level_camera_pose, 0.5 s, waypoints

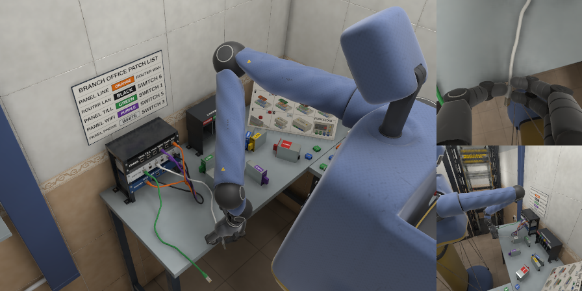R 21 1202 809, -20 95 22, 91 10 41, 4, tips 0 -14 158, 15 11 159, -15 13 160. Base. Camera 1205, 0 67 74, 100 -1 0
R505801452480595522591510541004t500500500i500500500m500500500 B500500500

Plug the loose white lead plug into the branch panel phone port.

R509800448480595522591510541002t500501500i500501500m500498500
